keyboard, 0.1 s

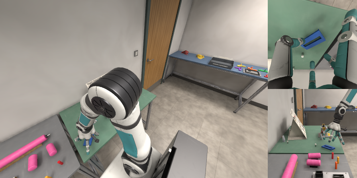R -348 695 306, -31 94 15, -95 -30 -8, 77, tips 0 -46 146, 112 -36 130, 28 38 147, -28 38 146, -112 -37 129. Base. Camera 771, 0 63 78, 100 0 0

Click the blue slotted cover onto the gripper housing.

> a1 f2 l1
